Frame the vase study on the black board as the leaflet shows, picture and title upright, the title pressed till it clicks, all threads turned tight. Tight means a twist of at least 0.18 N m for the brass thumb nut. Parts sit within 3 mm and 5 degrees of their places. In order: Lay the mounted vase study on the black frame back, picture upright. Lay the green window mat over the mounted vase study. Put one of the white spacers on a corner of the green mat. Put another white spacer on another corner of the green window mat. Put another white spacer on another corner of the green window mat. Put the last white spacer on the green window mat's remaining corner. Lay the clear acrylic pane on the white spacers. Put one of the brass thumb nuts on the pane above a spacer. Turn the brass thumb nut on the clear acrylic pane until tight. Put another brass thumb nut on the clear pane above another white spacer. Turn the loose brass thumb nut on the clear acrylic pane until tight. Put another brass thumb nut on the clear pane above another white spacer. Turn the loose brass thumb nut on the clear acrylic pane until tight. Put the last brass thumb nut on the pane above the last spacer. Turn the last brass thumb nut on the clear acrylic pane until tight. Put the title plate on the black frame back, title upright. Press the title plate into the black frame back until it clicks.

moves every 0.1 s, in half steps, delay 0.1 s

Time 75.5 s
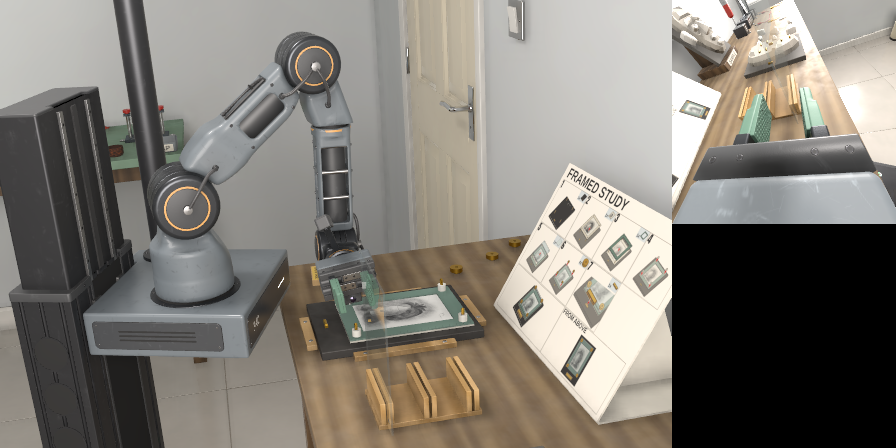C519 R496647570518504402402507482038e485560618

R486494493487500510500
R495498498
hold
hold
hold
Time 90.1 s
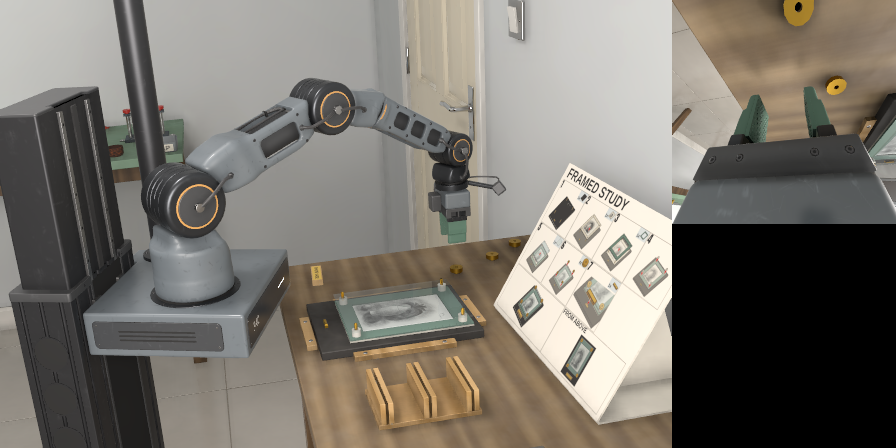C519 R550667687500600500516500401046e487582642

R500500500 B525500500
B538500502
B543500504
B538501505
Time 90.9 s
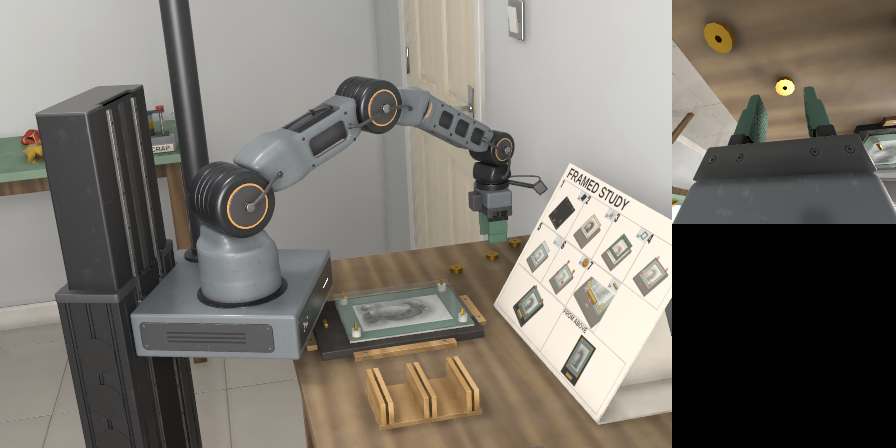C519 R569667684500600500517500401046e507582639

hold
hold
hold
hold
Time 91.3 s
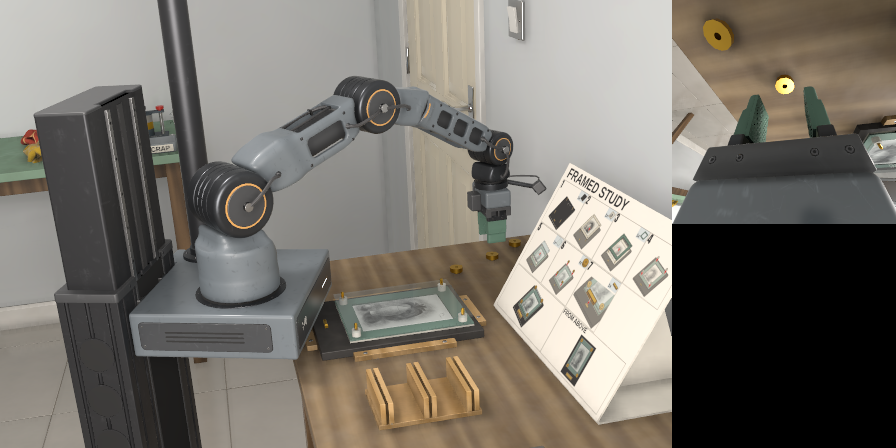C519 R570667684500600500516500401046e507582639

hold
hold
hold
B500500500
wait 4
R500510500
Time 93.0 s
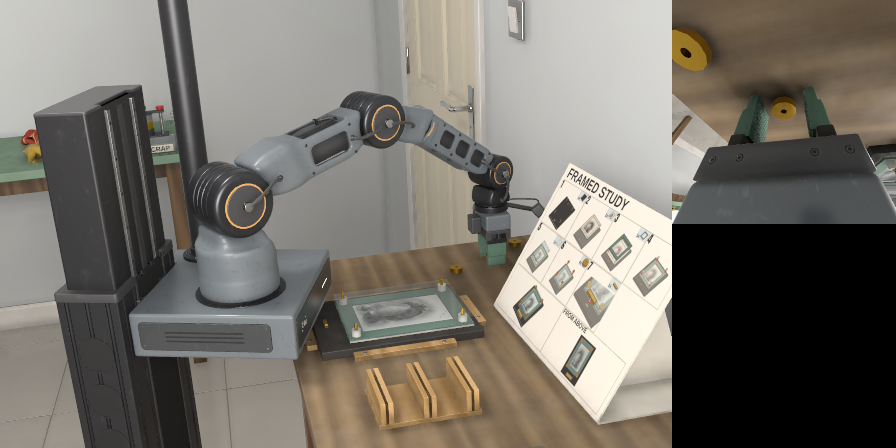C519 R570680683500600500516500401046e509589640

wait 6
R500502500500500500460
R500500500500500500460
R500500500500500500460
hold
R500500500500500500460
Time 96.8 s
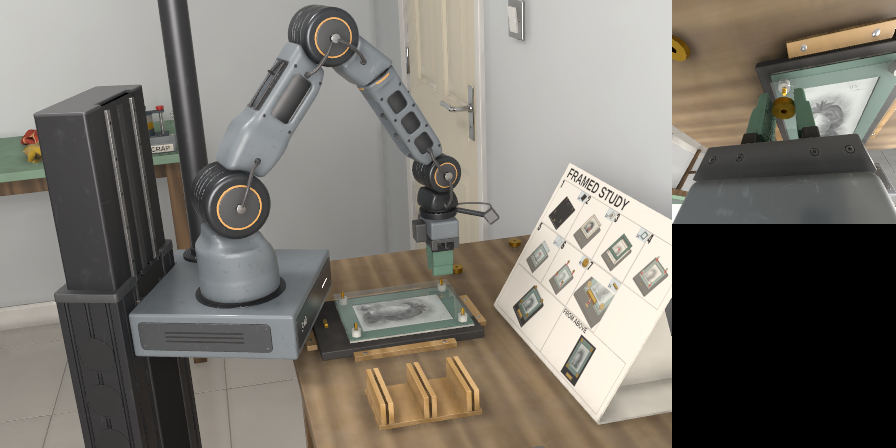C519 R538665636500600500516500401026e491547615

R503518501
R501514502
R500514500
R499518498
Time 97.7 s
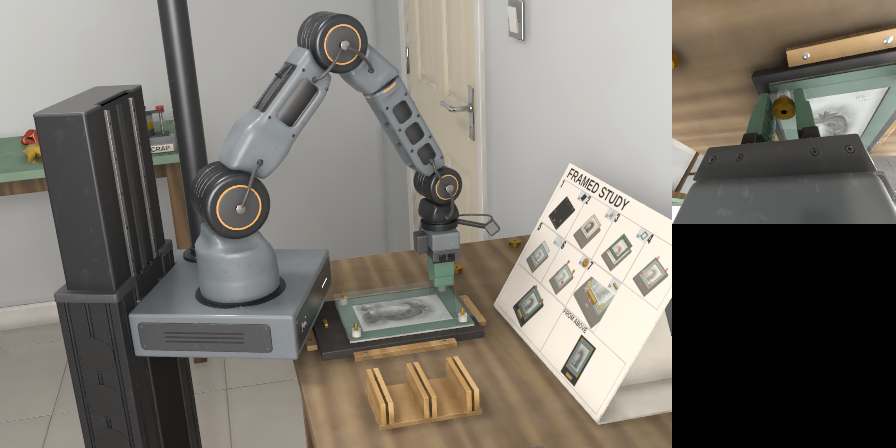C519 R538670635500600500512500401026e494550616

R500500500500610500500
R500500500500610500500
R500500500500610500500
R503500501500610500500
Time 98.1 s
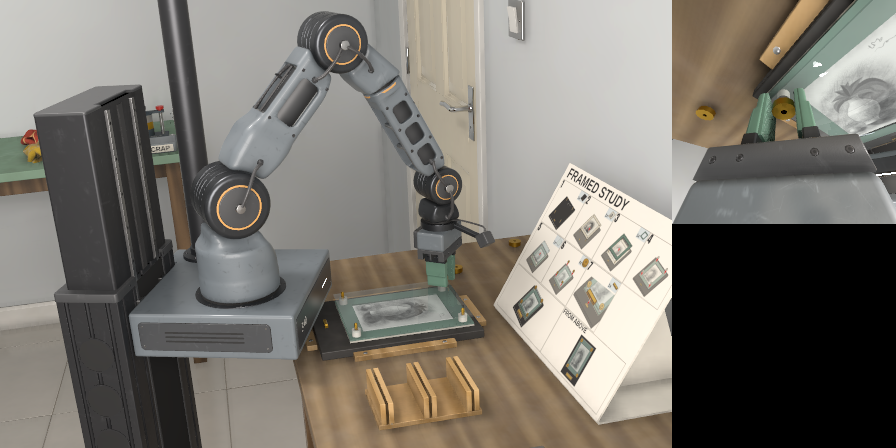C519 R538670635500600500427500431026e494550616

R503500501500610500500
R503500501500610500500
R503500501500610500500
R503500501500610500500
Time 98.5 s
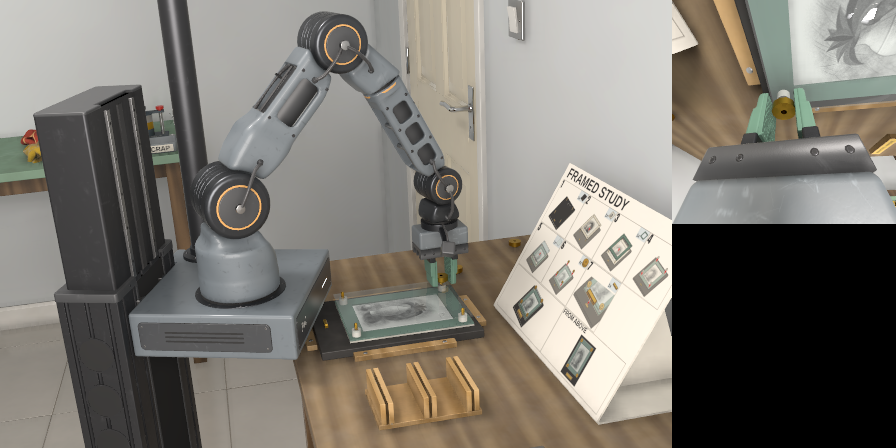C519 R538670635500600500400500498026e495550616

R503500501500610500500
R503500501500610500500
R503500501500610500500
R503500501500610500500
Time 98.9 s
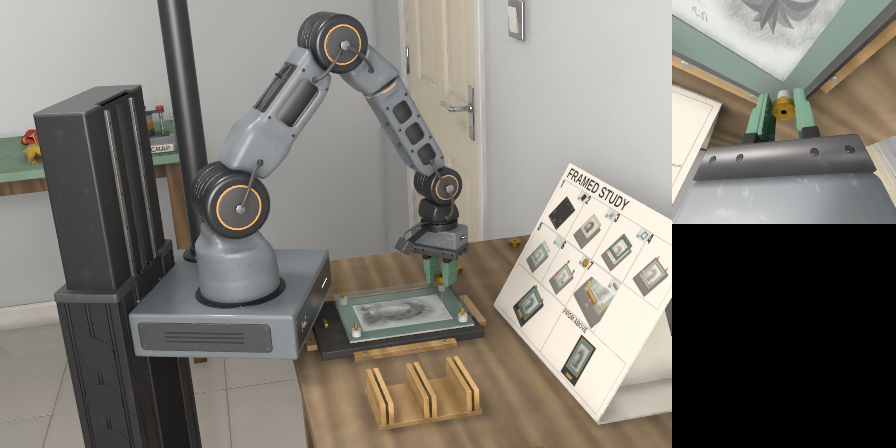C519 R538670635500600500431500573026e495550616

R502500499500610500500
R504500498500610500500
R504500498500610500500
R502500499500610500500
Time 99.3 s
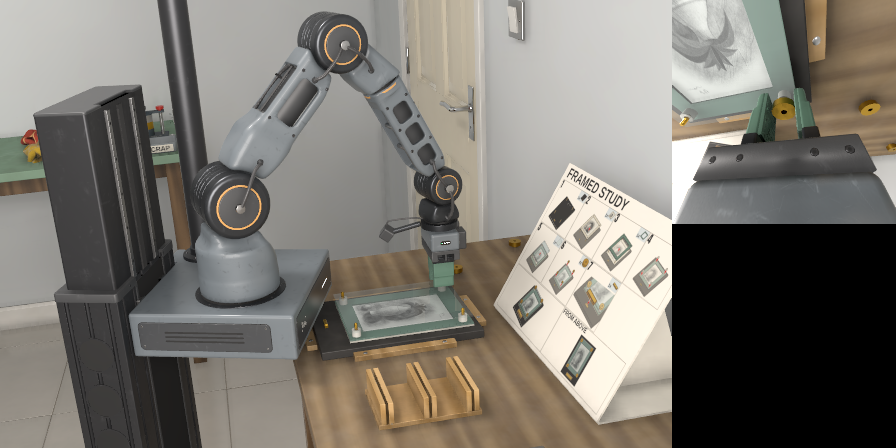C519 R538670635499600500509500600026e495550616

R502500499500610500500
R502500499500610500500
R502500499500610500500
R502500499500610500500
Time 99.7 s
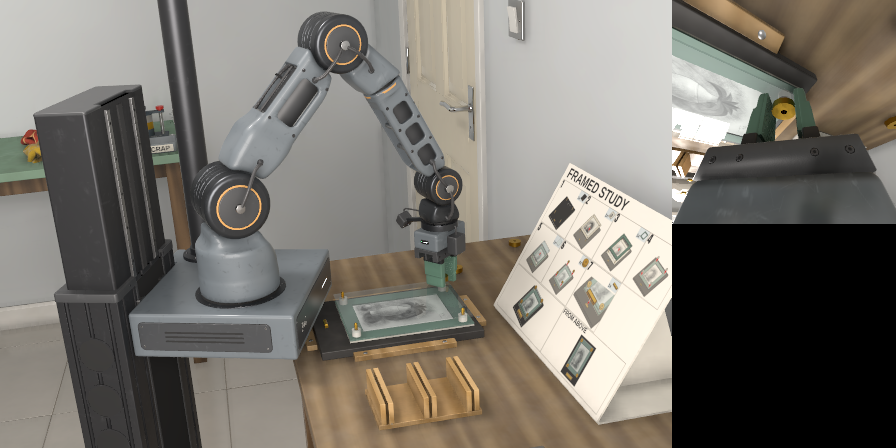C519 R538670635499600500586500552026e495550616

R502500499500610500500
R502500499500610500500
R502500499500610500500
R501500497500610500500
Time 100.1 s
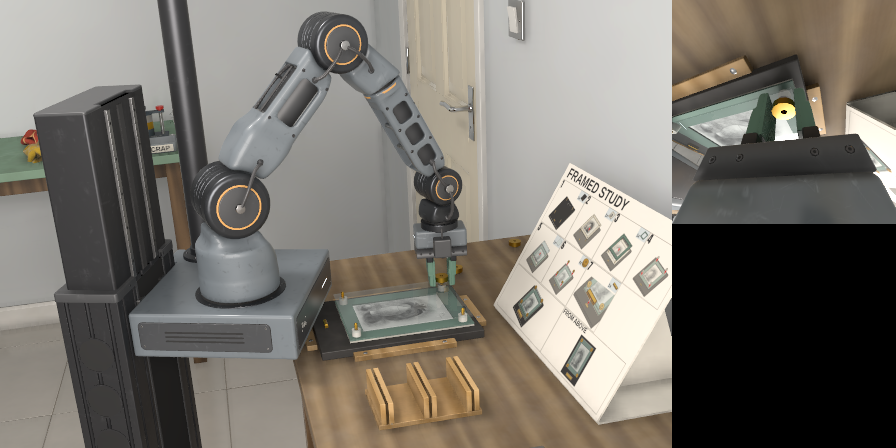C519 R538670635500600500598500480026e495550616

R502500499500610500500
R500500500500602500500
R500500500500564500500
R500500500500522500500
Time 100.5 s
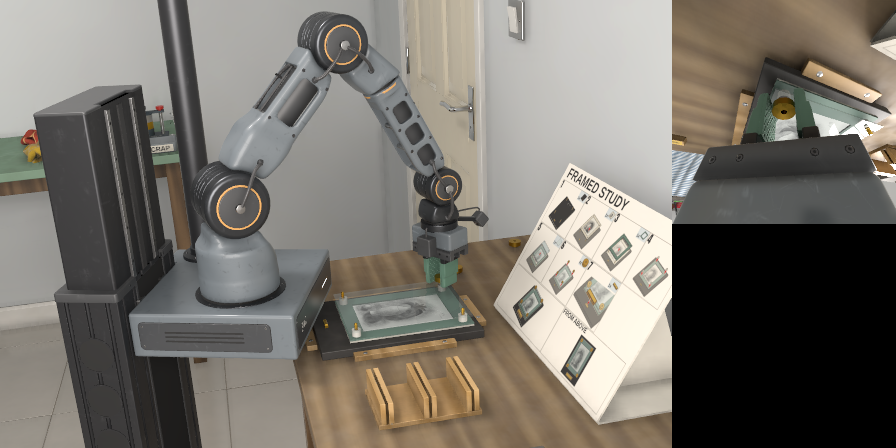C519 R538670635500600500557500418026e495550616

hold
hold
R502502499500500500510
R502502499500500500506
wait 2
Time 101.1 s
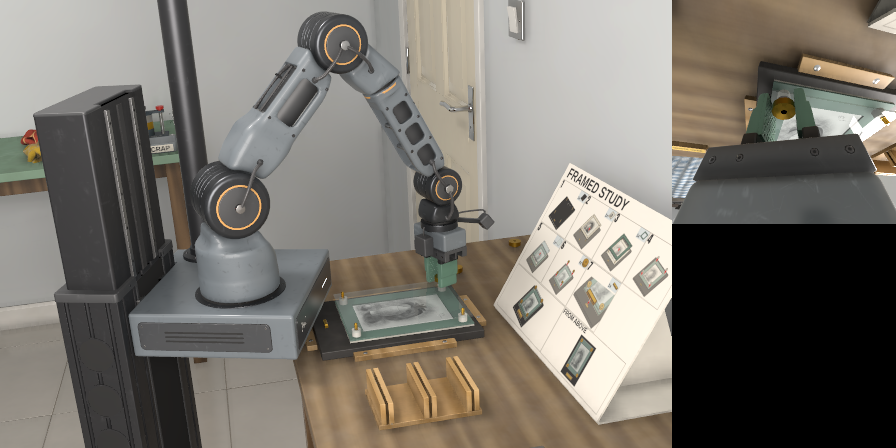C519 R538670635500600500554500416029e495550616

hold
hold
R497496499500474500500
R500492500500426500500
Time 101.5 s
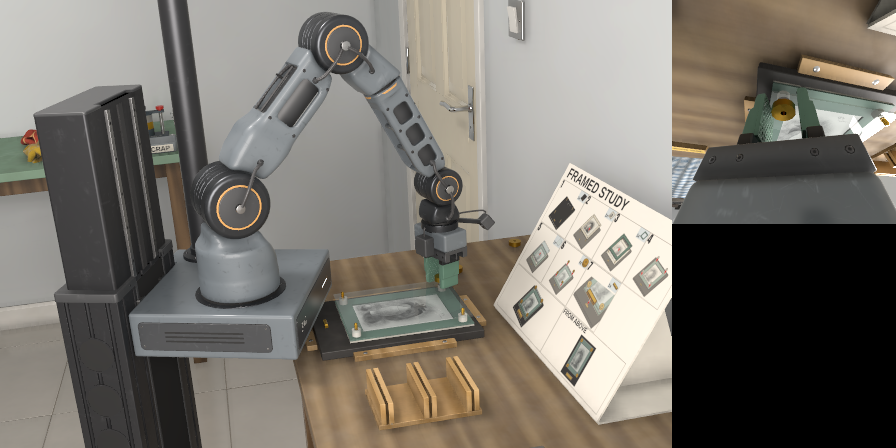C519 R538670635500600500566500425032e495550616

R500492500500396500500
R500496500500386500500
R500500500500386500500
R500500500500386500500
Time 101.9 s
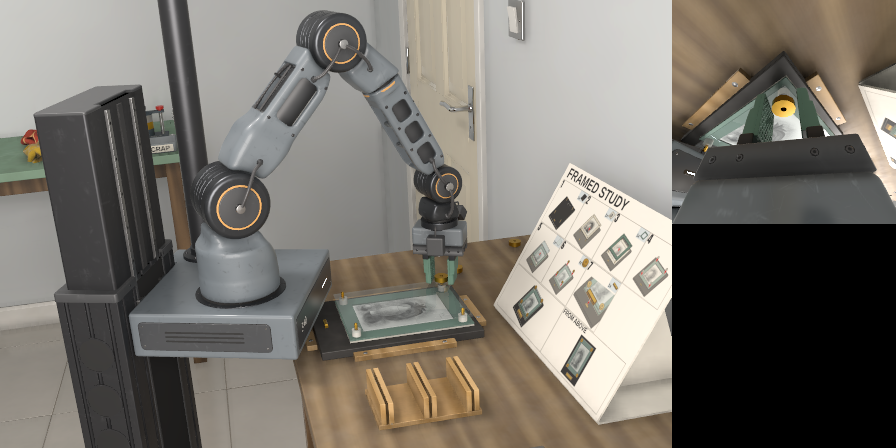C519 R538669635500600500600500491032e494549616

R500500500500384500500
R500500500500386500500
R500500500500386500500
R502500499500384500500
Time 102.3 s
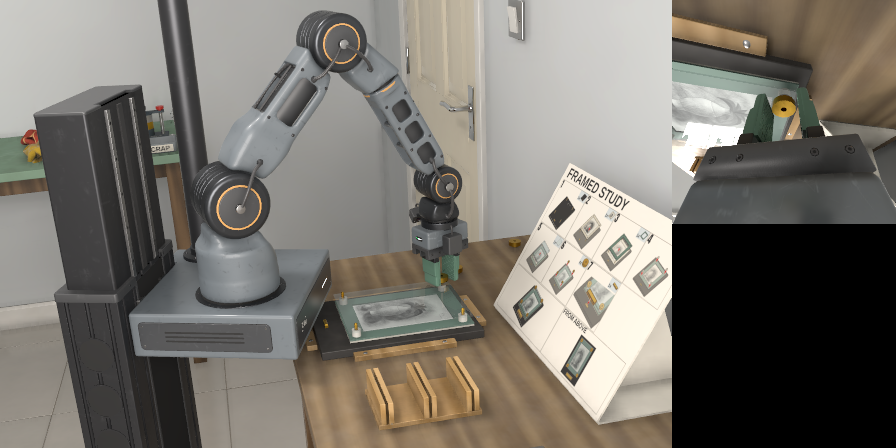C519 R538669635500600500571500571032e494549616

R500500500500386500500
R500500500500384500500
R500500500500384500500
R500500500500384500500
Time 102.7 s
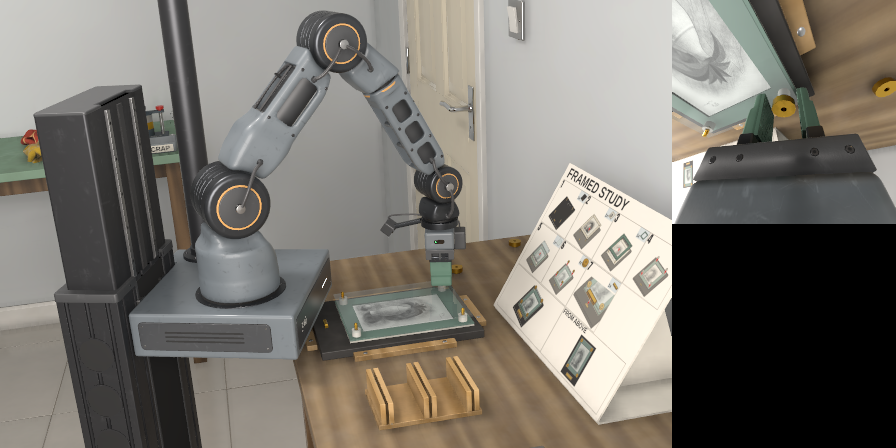C519 R538669635500600500491500600032e494549616

R500500500500386500500
R500500500500386500500
R500500500500384500500
R500500500500384500500
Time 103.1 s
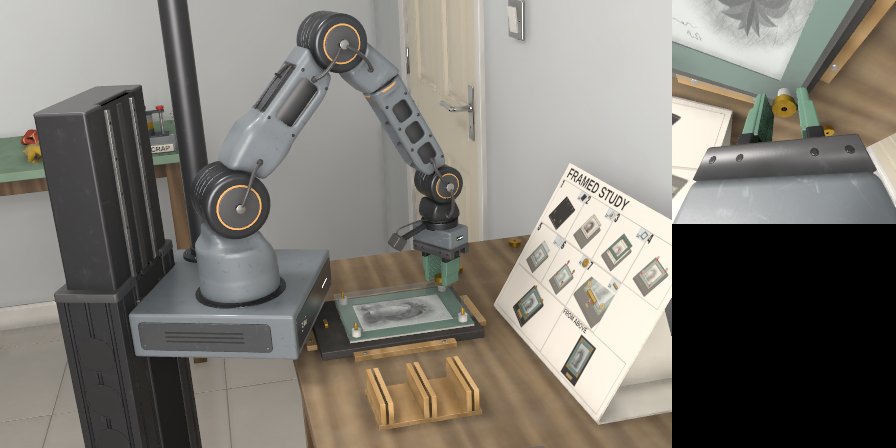C519 R538669636499600500417500556032e494549616

R500500500500386500500
R499500498500386500500
R499500498500384500500
R500498500500384500500
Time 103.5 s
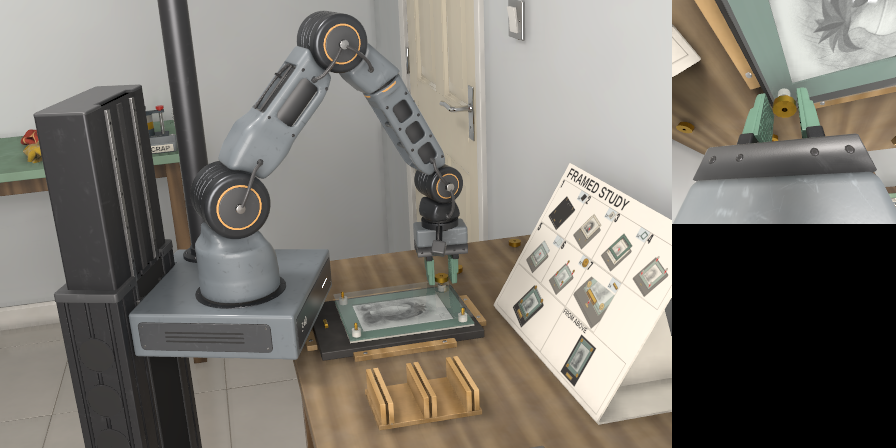C519 R538669635499600500404499472032e494549616

R500498500500386500500
R500500500500386500500
R500500500500386500500
R500500500502386499500
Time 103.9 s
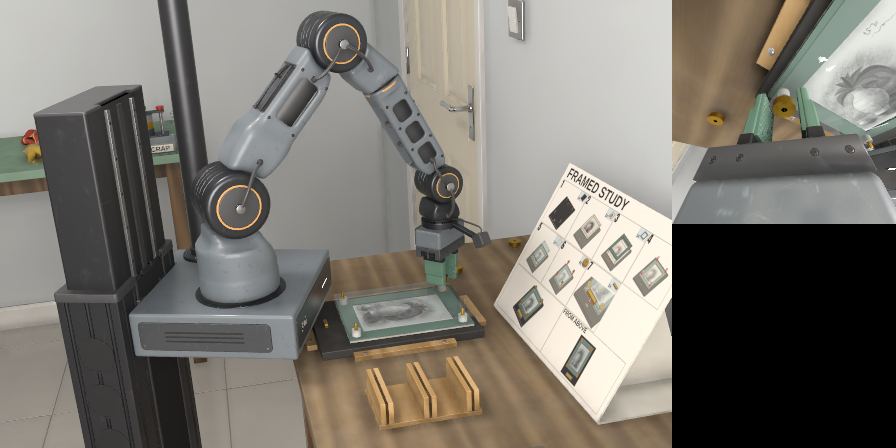C519 R538669635499600499460499408032e494549616

R500500500502412499500
R500500500500456500500
hold
hold
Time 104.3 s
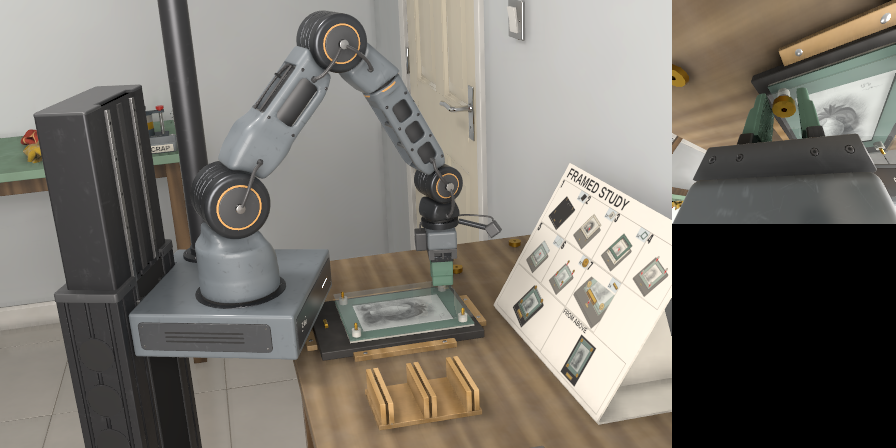C519 R538669636499600500500500400032e494549616

hold
R500500500500500500468
hold
hold
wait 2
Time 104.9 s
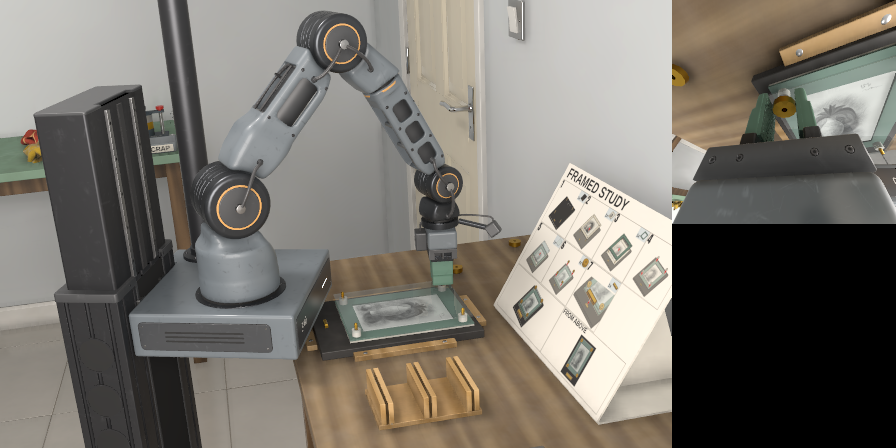C519 R538669635499600500500500400024e494549616

hold
R500500500500528500500
R500500500500574500500
R500500500500604500500
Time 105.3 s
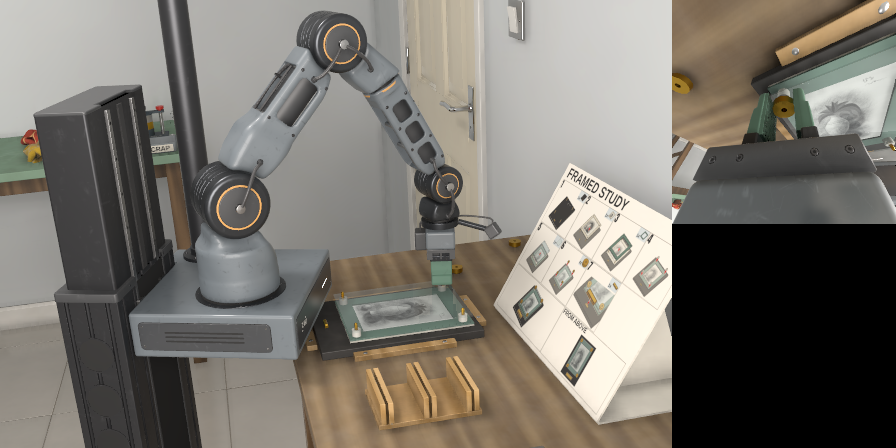C519 R538669635499600500464500407024e494549616

R500500500500614500500
R500500500500616500500
R500500500500614500500
R500500500500616500500
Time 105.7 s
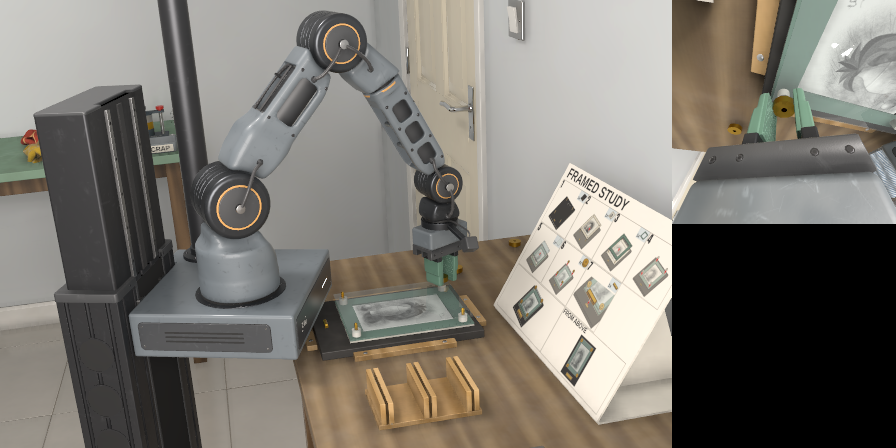C519 R538669635500600500409500458024e494549616

R501500502500616500500
R501500502500614500500
R503500501500614500500
R503500501500616500500
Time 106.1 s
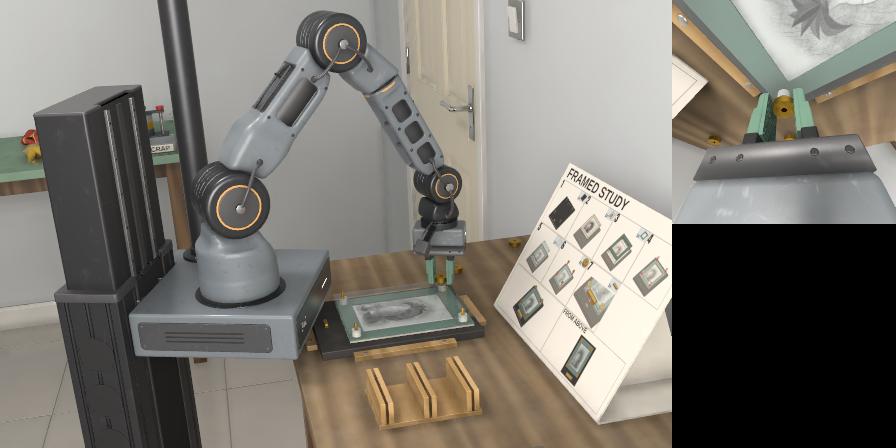C519 R538669635500600500410500543024e494549616

R503500501500616500500
R503500501500616500500
R503500501500616500500
R503500501500616500500
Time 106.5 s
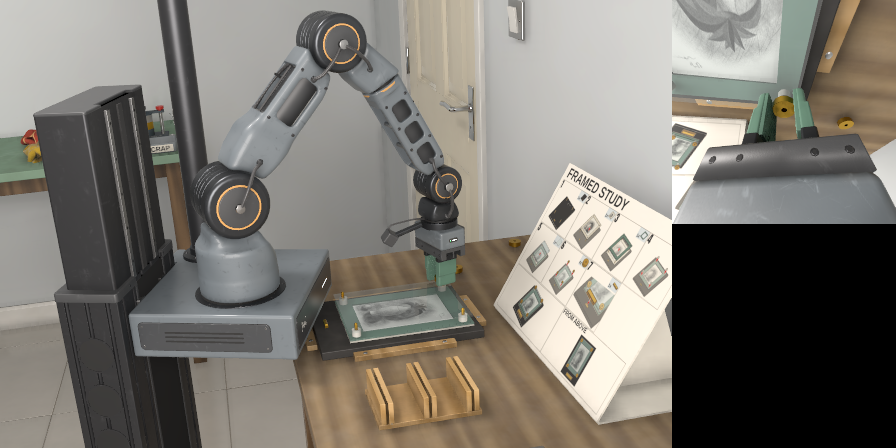C519 R538669635499600500476500597024e494549616

R503500501500616500500
R503500501500614500500
R502500499500614500500
R504500498500616500500
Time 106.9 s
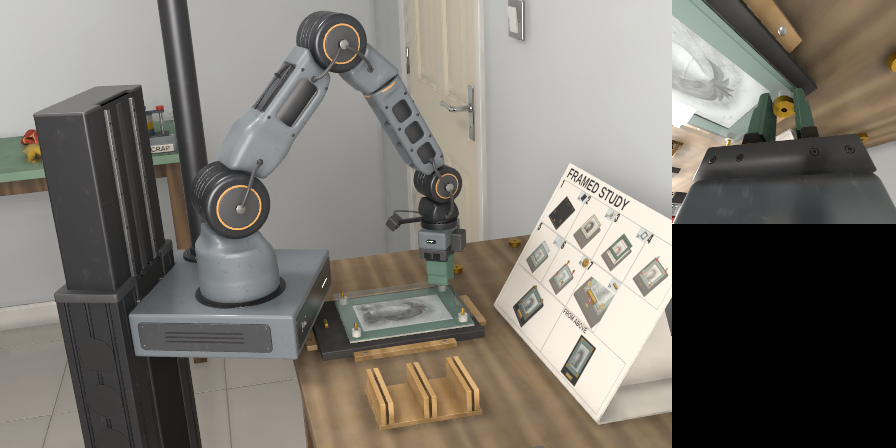C519 R538669636499600500568501573024e494549616

R502500499500616500500
R502500499500614500500
R502500499500614500500
R502500499500614500500
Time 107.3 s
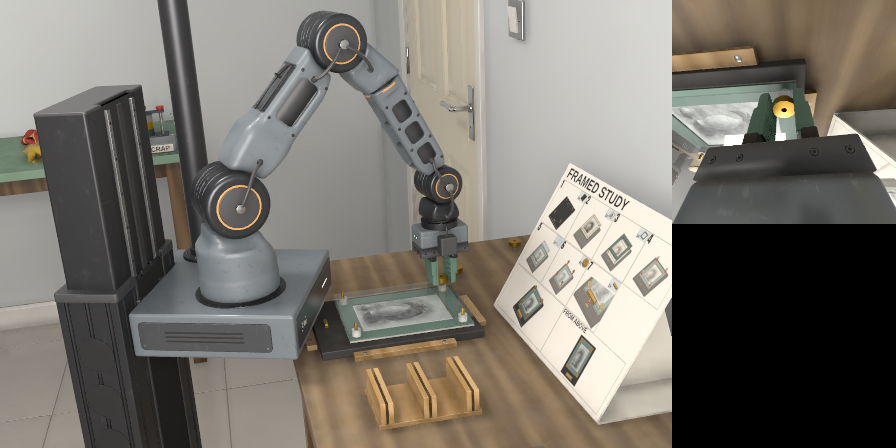C519 R538670636499600500600501505024e494549616

R501500497500616500500
R501500497500616500500
R501500497498616501500
R501500497498590501500
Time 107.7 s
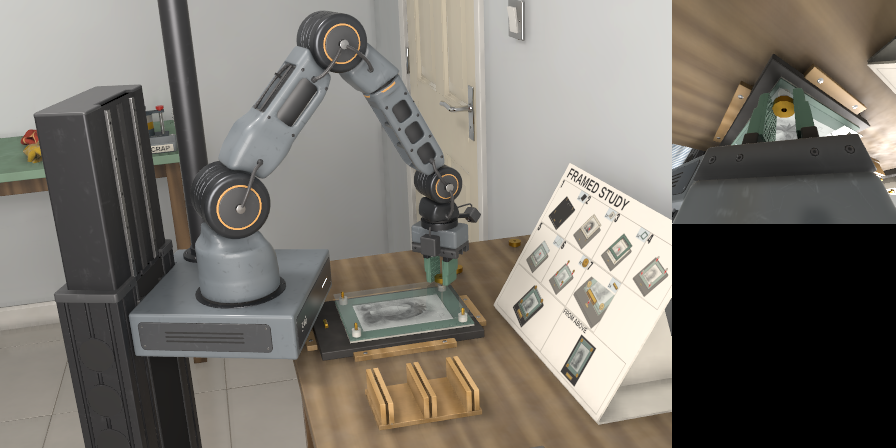C519 R538670636500600500568500427024e494550616

R501500497500542500500
R500500500500510500500
hold
hold
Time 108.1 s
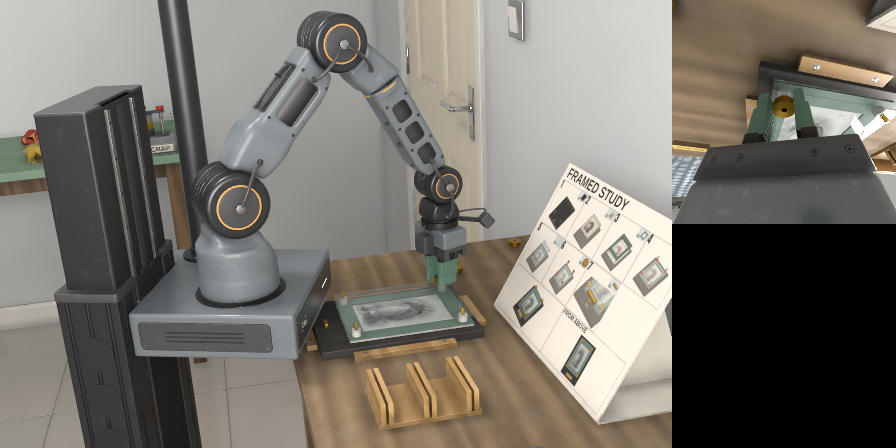C519 R538670636500600500553500415024e494550616

R499500498500498500510
R501500497500498500508
R501500497500500500500
hold
hold
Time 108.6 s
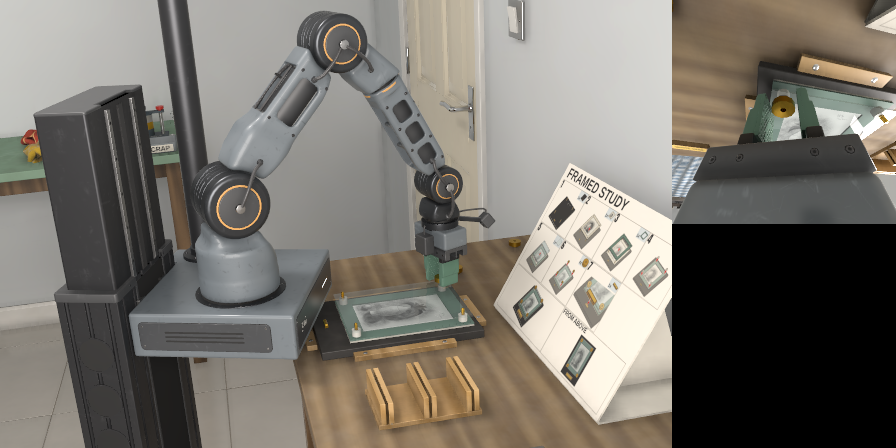C519 R538670635500600500553500415032e494550616

hold
R498500501500474500500
R498500501500430500500
R500500500500400500500
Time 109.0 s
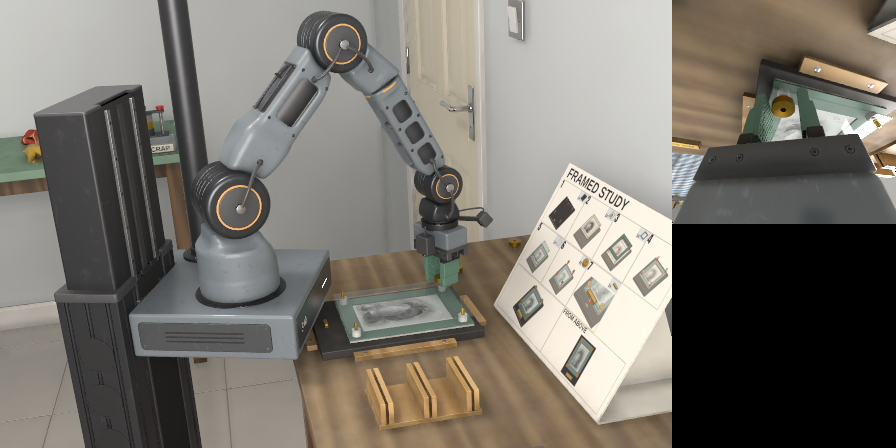C519 R538670635500600500572500431032e494549616

R502500499500390500500
R500500500500390500500
R500500500500390500500
R500498500500390500500
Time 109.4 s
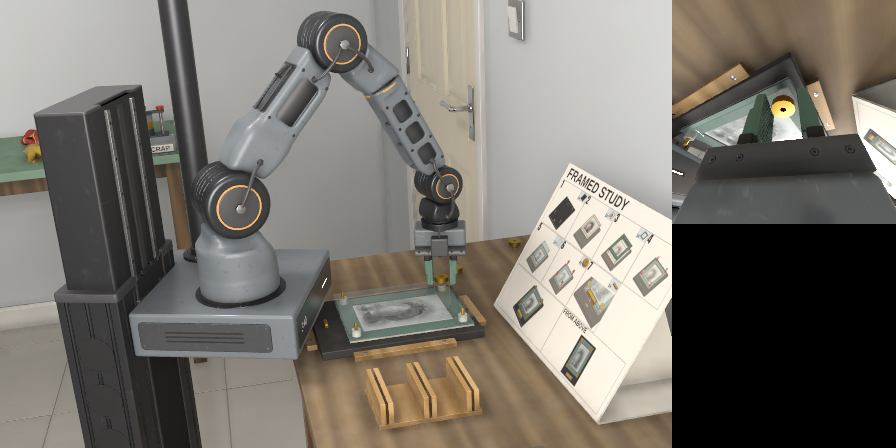C519 R538670635500600500600500507032e494550616

R500500500500388500500
R500500500500388500500
R500500500500390500500
R500500500500390500500
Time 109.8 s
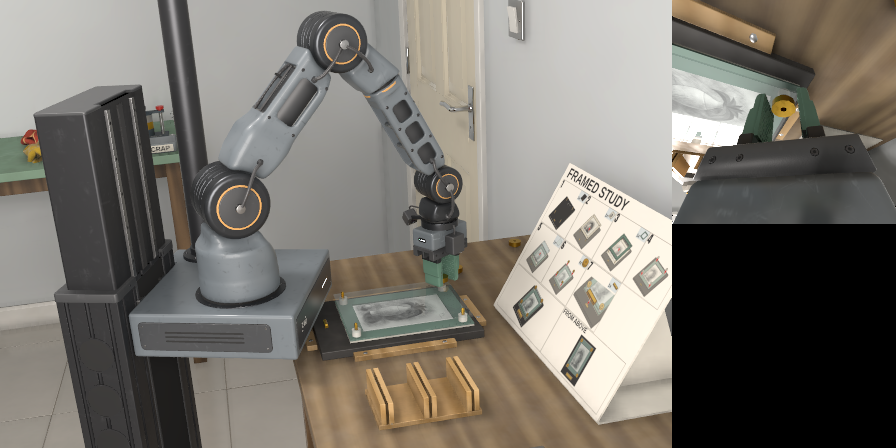C519 R538670635500600500552500586032e494550616

R500500500500390500500
R500500500500390500500
R500500500500388500500
R500500500500390500500
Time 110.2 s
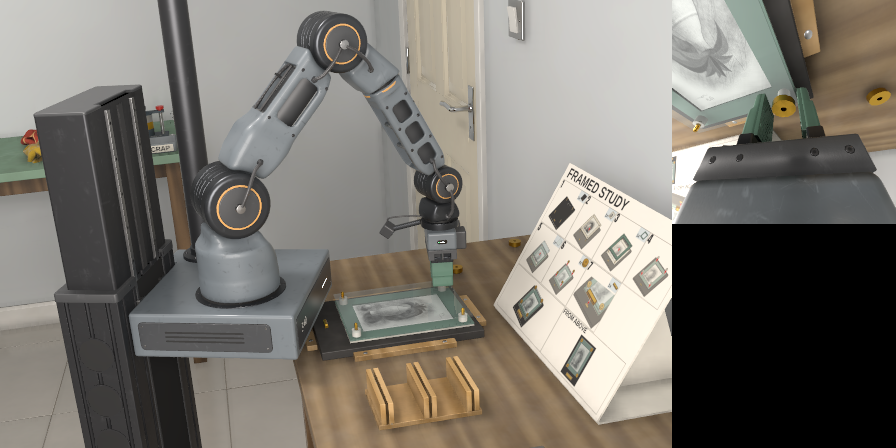C519 R538670635500600500480500598032e494550616

R500500500500390500500
R500500500500390500500
R500500500500388500500
R500500500500388500500
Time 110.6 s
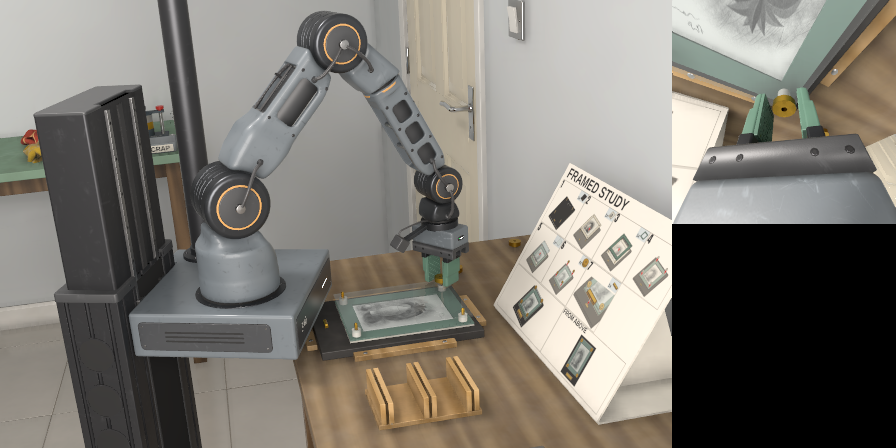C519 R538670636500600500413500550032e494550616

R500500500500390500500
R499498498500390500500
R499498498500390500500
R500500500500388500500
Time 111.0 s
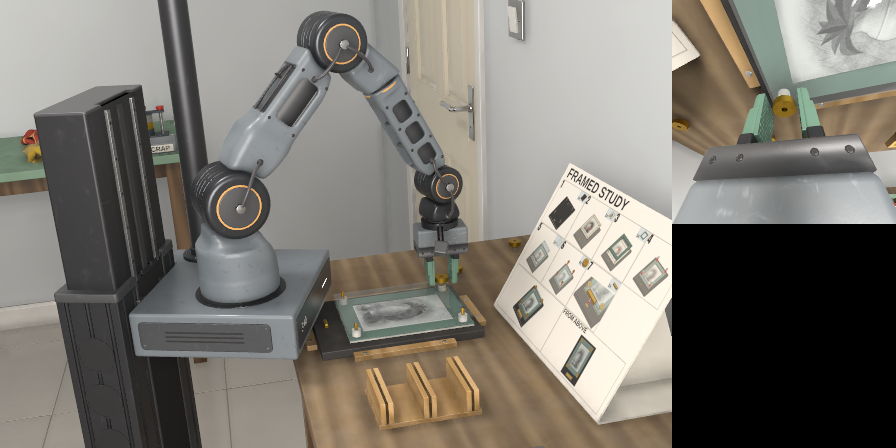C519 R538669635499600500409499459032e494549616

R500500500500388500500
R500500500500390500500
R500500500500390500500
R500500500500414500500
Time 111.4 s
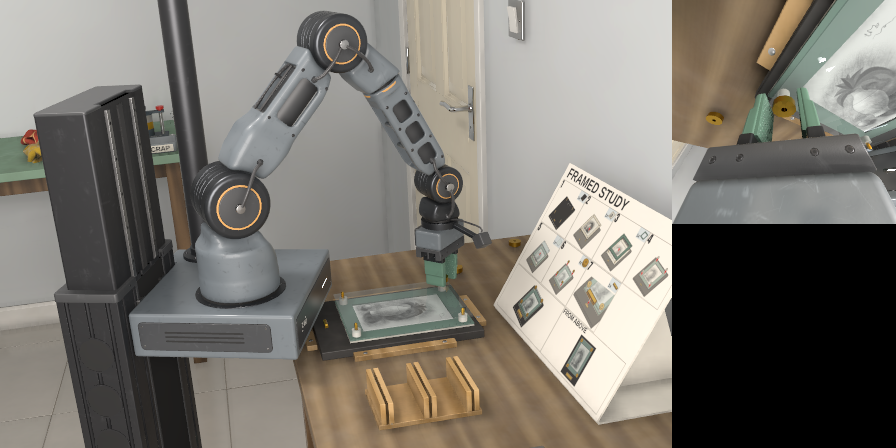C519 R538670635499600500461499408032e494550616

R500500500500460500500
hold
hold
R500500500500500500468
hold
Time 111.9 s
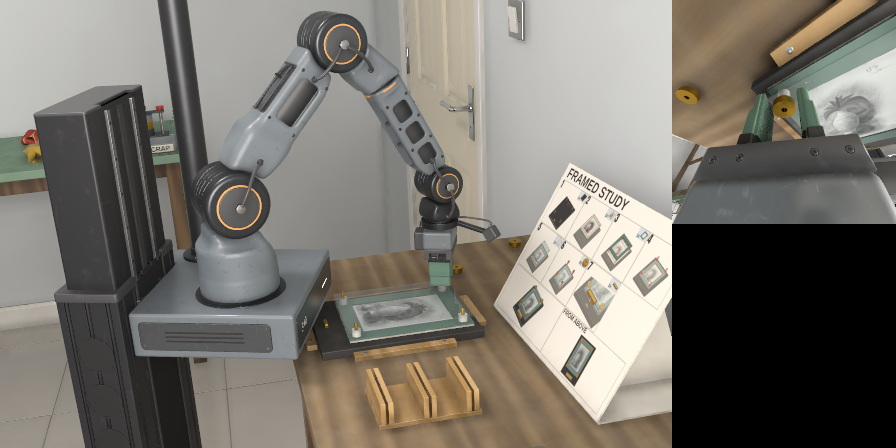C519 R538670636499600500478499402032e494550616

hold
hold
hold
hold
R500500500500508500500
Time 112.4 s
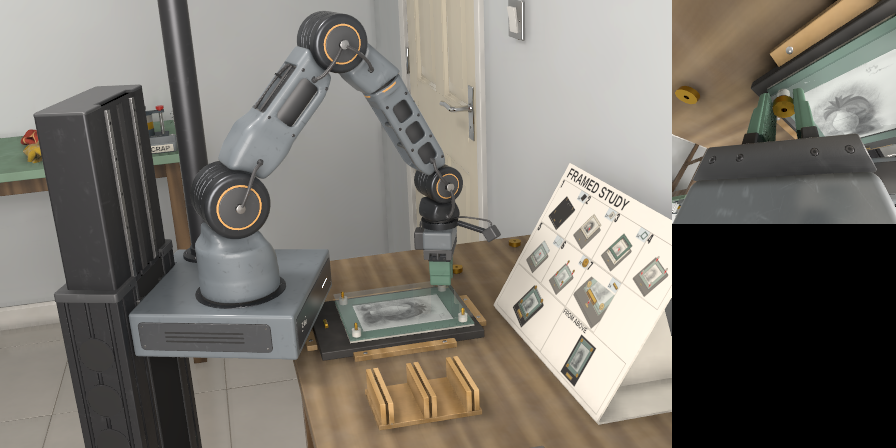C519 R538670635499600500478499402024e494550616

R500500500500548500500
R500500500500590500500
R500500500500608500500
R500500500500610500500
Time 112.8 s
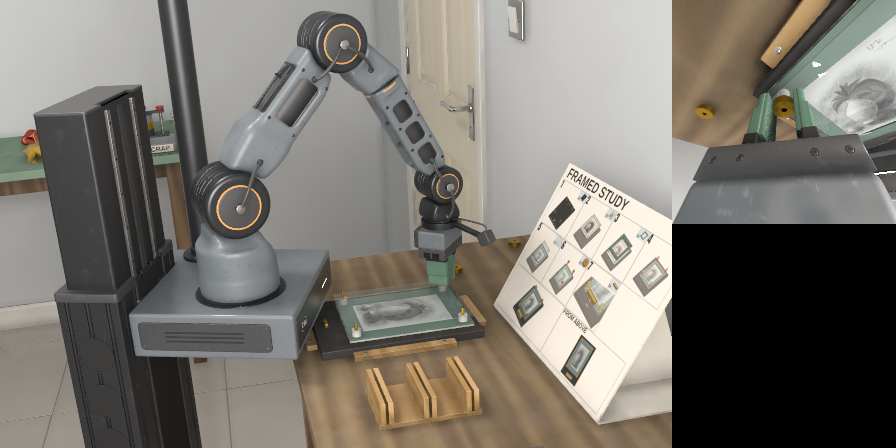C519 R538670635499600500437499423024e494550616

R500500500500610500500
R500500500500610500500
R500500500500610500500
R503500501500610500500
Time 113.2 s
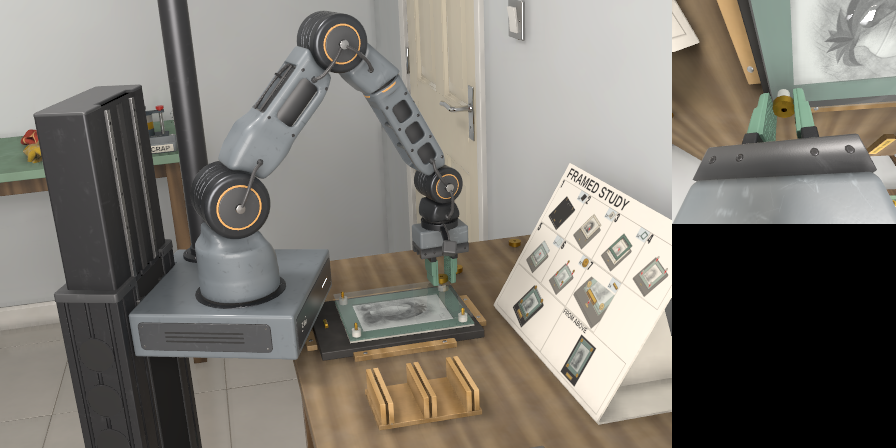C519 R538670635499600500400499496024e494549616

R503500501500612500500
R503500501500612500500
R503500501500610500500
R503500501500610500500
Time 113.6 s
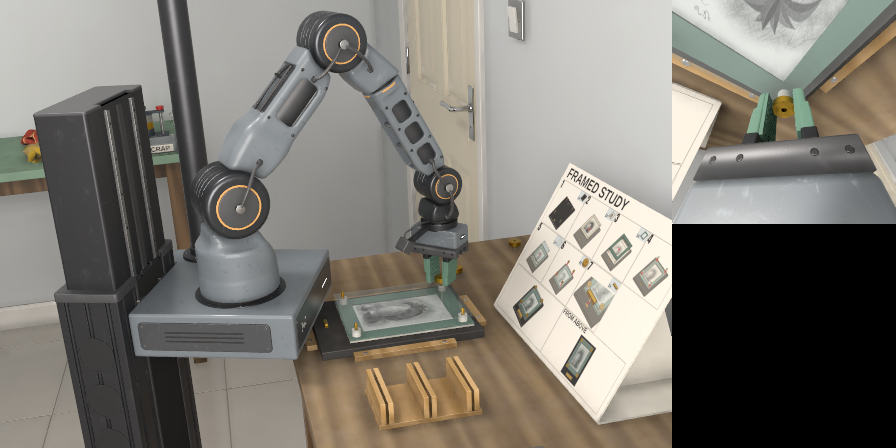C519 R538670635500600500431500572024e494549616

R503500501500610500500
R503500501500610500500
R503500501500610500500
R502500499500612500500
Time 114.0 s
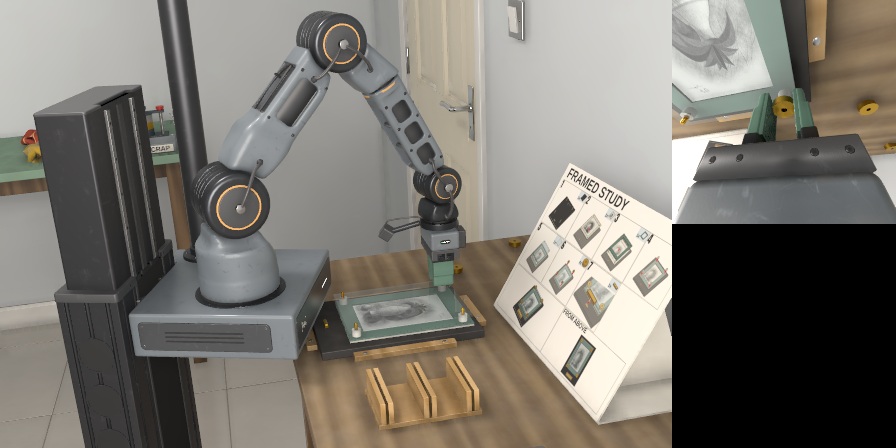C519 R538670636500600500518500598024e494549616

R502500499500610500500
R502500499500610500500
R502500499500610500500
R502500499500610500500
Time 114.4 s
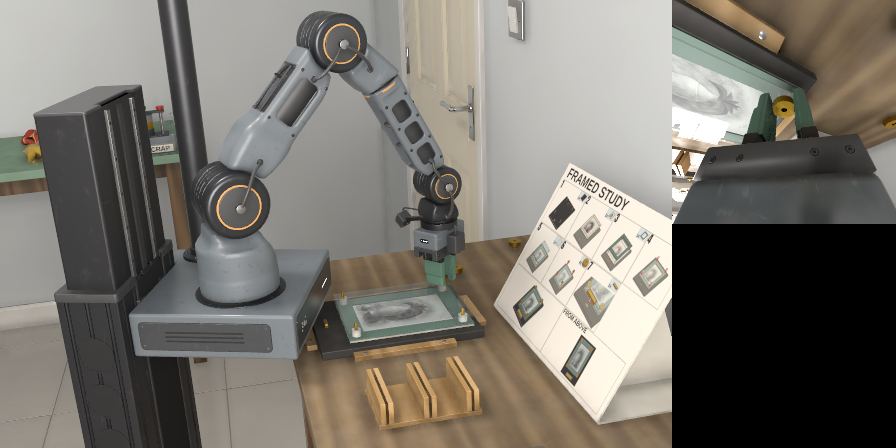C519 R538670636500600500580500560024e494550616

R502500499500610500500
R502500499500612500500
R502500499500610500500
R502500499500610500500
